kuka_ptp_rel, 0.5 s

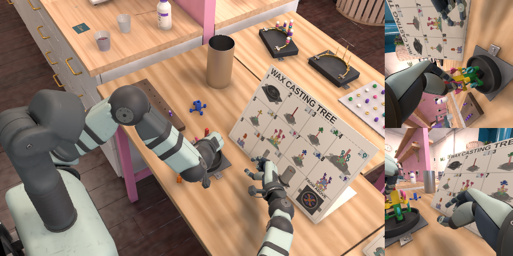R joints 75 30 90 70 7 -24 -53, 618 19 76, -16 84 -52, 86 37 34, 16, tips 13 19 104, 13 59 105, 6 37 62, -9 34 55. L joints 136 -16 38 101 71 -4 -3, 522 135 119, 1 67 -74, -100 -4 -5, 0, tips 13 -32 105, 14 -45 106, 5 -38 54, -9 -36 48. Torso joints 683. Base. Camera 65 -477 1093, 36 54 -76, 84 -54 1

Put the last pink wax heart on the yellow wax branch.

R: PTP_REL {A1 -0.01, A2 0.03, A3 0.00, A4 0.05, A5 -0.01, A6 0.01, A7 0.00}
R: GRIP(15.7)
L: PTP_REL {A1 -3.02, A2 -0.03, A3 1.41, A4 1.52, A5 3.93, A6 5.18, A7 4.74}
